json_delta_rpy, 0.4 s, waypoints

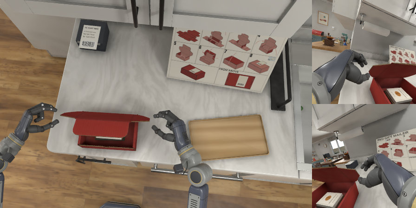R 603 -177 1062, 35 84 -41, 88 -14 46, 27, tips 15 26 125, 24 68 125, 7 68 125, -10 40 66, -22 39 59. L 584 199 1063, 43 -80 -43, -87 -22 -45, 28, tips 15 -25 125, 24 -68 126, 6 -68 125, -10 -41 66, -22 -39 60. Base. Camera 381 -195 1990, 30 3 -95, 11 -99 1

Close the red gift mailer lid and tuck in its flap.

{"right": {"position": {"x": -0.9, "y": 0.8, "z": 0.2}, "grip": 0.28, "thumb": {"thumb_x": 0.0, "thumb_y": -0.6, "thumb_z": -0.5}, "index": {"index_x": 0.0, "index_y": 0.1, "index_z": 0.0}, "middle": {"middle_x": 0.0, "middle_y": -0.2, "middle_z": 0.0}, "ring": {"ring_x": 0.0, "ring_y": -0.1, "ring_z": 0.0}, "little": {"little_x": 0.1, "little_y": 0.1, "little_z": -0.2}}, "left": {"position": {"x": -0.6, "y": -1.1, "z": 0.3}, "thumb": {"thumb_x": -0.7, "thumb_y": 0.6, "thumb_z": -0.2}, "index": {"index_x": -0.2, "index_y": 0.4, "index_z": -0.2}, "middle": {"middle_x": 0.0, "middle_y": -0.2, "middle_z": 0.1}, "ring": {"ring_x": -0.1, "ring_y": -0.1, "ring_z": -0.4}, "little": {"little_x": 0.4, "little_y": -0.5, "little_z": -0.4}}, "base": {"forward": 0.1, "left": -0.1, "turn_left": 0.0}}
